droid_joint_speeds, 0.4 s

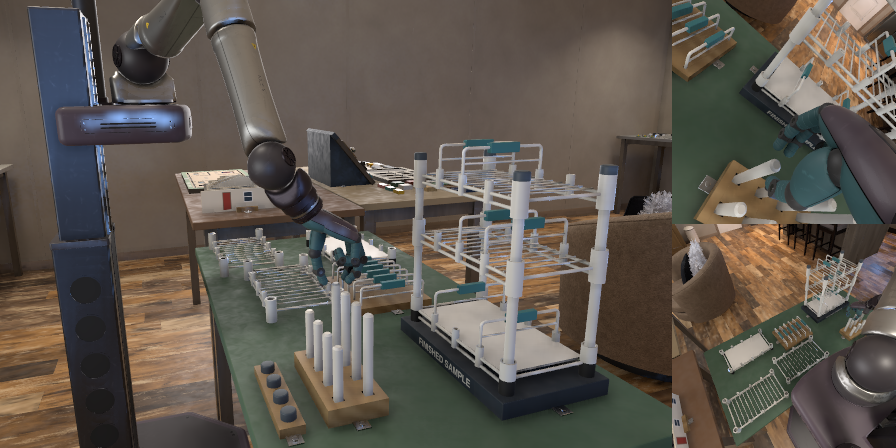R joints 66 73 -4 78 -108 -41 48, 361 -450 176, 0 0 -100, 100 6 0, 30, tips 15 24 124, 24 68 125, 6 69 125, -10 40 66, -22 39 60. Torso joints 887. Base. Camera 83 -1282 481, 31 92 -23, 95 -32 -1

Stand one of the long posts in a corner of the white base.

[0.00, 0.03, -0.01, -0.02, 0.01, 0.00, -0.02, 0.73, 0.000, -0.002, 0.000, -0.001, -0.001, -0.001, 0.000, 0.002, 0.000, 0.000, 0.002, 0.001, 0.001, -0.002, -0.002, 0.000, 0.000, 0.000, 0.000]
